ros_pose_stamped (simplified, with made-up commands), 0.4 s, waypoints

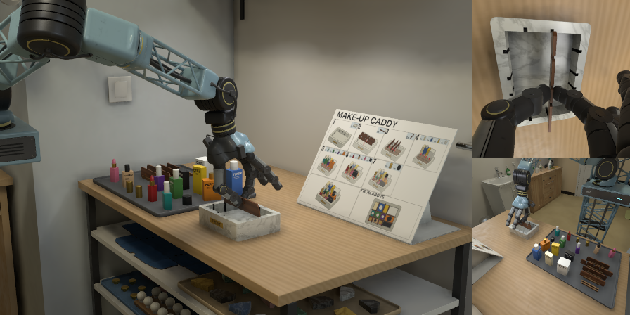R 617 -341 85, 25 1 -97, 97 7 25, 0, tips 0 -12 175, 30 99 175, 0 10 177, -30 99 175. Camera -156 -1680 544, 48 85 -22, 87 -50 -1
pose: {position: {x: 0.6168, y: -0.3407, z: 0.0849}, orientation: {x: 0.676, y: 0.727, z: 0.087, w: 0.088}}
gripper: {position: 0.0000}
thumb: {thumb_x: 0.0000, thumb_y: -0.0115, thumb_z: 0.1751}
index: {index_x: 0.0303, index_y: 0.0995, index_z: 0.1749}
middle: {middle_x: 0.0000, middle_y: 0.0097, middle_z: 0.1775}
ring: {ring_x: -0.0303, ring_y: 0.0995, ring_z: 0.1749}

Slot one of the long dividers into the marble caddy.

pose: {position: {x: 0.6218, y: -0.3391, z: 0.0802}, orientation: {x: 0.677, y: 0.733, z: 0.051, w: 0.050}}
thumb: {thumb_x: 0.0000, thumb_y: -0.0007, thumb_z: 0.1704}
index: {index_x: 0.0303, index_y: 0.0993, index_z: 0.1750}
middle: {middle_x: 0.0000, middle_y: -0.0085, middle_z: 0.1684}
ring: {ring_x: -0.0303, ring_y: 0.0993, ring_z: 0.1750}
